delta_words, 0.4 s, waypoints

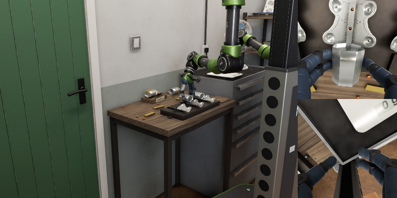R 559 370 1945, 0 100 0, 95 0 31, 39, tips 0 -29 145, 12 28 146, -12 28 146. L 225 483 1692, 0 100 0, -70 0 -72, 48, tips 0 33 145, 12 -32 147, -12 -32 147. Base. Camera 558, -1 28 96, 100 2 0

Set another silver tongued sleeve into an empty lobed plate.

R right 0 close 1t500500500i500499500m500499500 L right 1 down 12 tipaway 0 close 15t500491498i500509499m500509499 B500500500
